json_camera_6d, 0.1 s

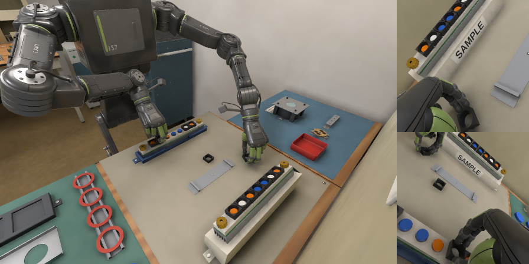R -150 17 719, 0 79 61, 64 47 -61, 19, tips 14 30 124, 23 63 125, 7 66 125, -10 43 56, -22 42 51. L 189 90 709, -1 80 61, -26 -59 77, 35, tips 15 -22 124, 24 -72 125, 6 -71 125, -10 -40 66, -21 -40 59. Base. Camera 520, 1 -79 -61
{"right": {"position": [-0.150, 0.017, 0.719], "rotation": [0.766, -0.393, 0.509, 0.643, 0.467, -0.607], "gripper": 0.019, "thumb": [0.014, 0.030, 0.124], "index": [0.023, 0.063, 0.125], "middle": [0.007, 0.066, 0.125], "ring": [-0.010, 0.043, 0.056], "little": [-0.022, 0.042, 0.051]}, "left": {"position": [0.189, 0.090, 0.709], "rotation": [-0.966, 0.149, -0.211, -0.258, -0.587, 0.767], "gripper": 0.035, "thumb": [0.015, -0.022, 0.124], "index": [0.024, -0.072, 0.125], "middle": [0.006, -0.071, 0.125], "ring": [-0.010, -0.040, 0.066], "little": [-0.021, -0.040, 0.059]}, "base": [0.000, 0.000, 0.000]}

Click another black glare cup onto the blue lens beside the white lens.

{"right": {"position": [-0.153, 0.026, 0.727], "rotation": [0.774, -0.386, 0.502, 0.633, 0.476, -0.610], "gripper": 0.004, "thumb": [0.017, 0.057, 0.114], "index": [0.021, 0.050, 0.120], "middle": [0.005, 0.047, 0.116], "ring": [-0.011, 0.042, 0.056], "little": [-0.021, 0.042, 0.051]}, "left": {"position": [0.189, 0.091, 0.710], "rotation": [-0.966, 0.149, -0.210, -0.258, -0.587, 0.768], "gripper": 0.011, "thumb": [0.015, -0.033, 0.124], "index": [0.024, -0.060, 0.125], "middle": [0.006, -0.060, 0.125], "ring": [-0.010, -0.040, 0.066], "little": [-0.021, -0.040, 0.059]}, "base": [0.000, 0.000, 0.000]}
